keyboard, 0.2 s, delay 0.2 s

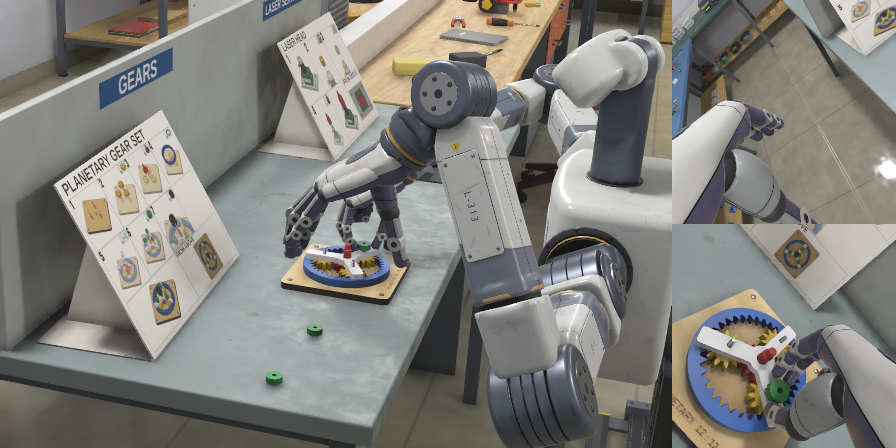R 89 772 1867, -1 100 0, -100 -1 -4, 25, tips 15 27 124, 24 67 126, 6 67 126, -10 40 66, -21 39 60. L 40 489 1157, 0 100 0, 96 0 -27, 96, tips 15 12 123, 21 -106 124, 4 -106 125, -13 -107 122, -28 -104 102. Camera 828, 2 37 93, 100 -5 0

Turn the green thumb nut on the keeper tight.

R> f1 w1 e11 x21 index 0 -1 1
